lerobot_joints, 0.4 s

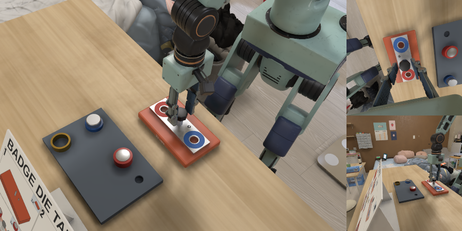R joints 7 25 -4 126 4 30 84, 407 -64 84, -1 1 -100, 99 -14 -1, 45. Torso joints 365. Camera 863 232 751, -51 -36 -78, -65 75 8
{"j1.pos": 6.8, "j2.pos": 25.0, "j3.pos": -3.7, "j4.pos": 125.6, "j5.pos": 4.2, "j6.pos": 30.0, "j7.pos": 84.4, "grip.pos": 33, "t1.pos": 365.2}

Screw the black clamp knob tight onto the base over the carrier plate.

{"j1.pos": 17.3, "j2.pos": 25.2, "j3.pos": 8.3, "j4.pos": 125.6, "j5.pos": -6.4, "j6.pos": 30.0, "j7.pos": 42.6, "grip.pos": 33, "t1.pos": 365.2}
